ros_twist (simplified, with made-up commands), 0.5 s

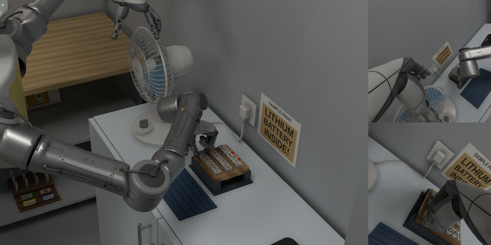R 652 51 872, 0 0 -100, 95 32 0, 6, tips 16 35 134, 17 66 135, 7 49 68, -11 46 60. L 464 144 1248, 0 0 -100, -100 0 0, 104, tips 9 10 133, 25 -112 135, 6 -113 135, -11 -113 131. Base. Camera 355 -1420 1990, 13 82 -56, 99 -16 1

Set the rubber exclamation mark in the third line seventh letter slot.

right_twist: {linear: {x: 0.000, y: 0.000, z: 0.000}, angular: {x: 0.00, y: 0.00, z: 0.00}}
right_gripper: {position: 0.009}
right_thumb: {thumb_x: -0.003, thumb_y: -0.037, thumb_z: 0.008}
right_index: {index_x: -0.005, index_y: 0.034, index_z: 0.010}
right_middle: {middle_x: 0.000, middle_y: 0.000, middle_z: 0.000}
right_ring: {ring_x: 0.000, ring_y: 0.000, ring_z: 0.000}
left_twist: {linear: {x: 0.000, y: 0.000, z: 0.000}, angular: {x: 0.00, y: 0.00, z: 0.00}}
left_gripper: {position: 0.104}
left_thumb: {thumb_x: 0.000, thumb_y: 0.000, thumb_z: 0.000}
left_index: {index_x: 0.000, index_y: 0.000, index_z: 0.000}
left_middle: {middle_x: 0.000, middle_y: 0.000, middle_z: 0.000}
left_ring: {ring_x: 0.000, ring_y: 0.000, ring_z: 0.000}
cmd_vel: {linear: {x: 0.000, y: 0.000}, angular: {z: 0.000}}
